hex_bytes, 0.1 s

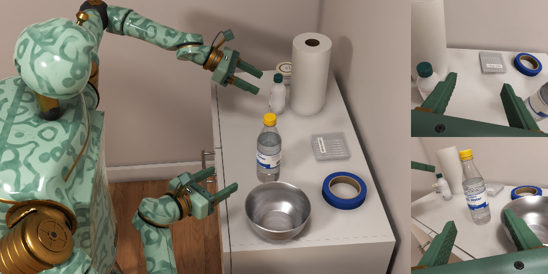R -12 933 873, 72 18 67, 68 -2 -73, 68. L 94 886 1198, 86 48 -18, -21 1 -98, 64. Camera 1870, -4 67 74, 100 5 0

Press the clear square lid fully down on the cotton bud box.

80080080080080080060E8278228C783C78A7D7532
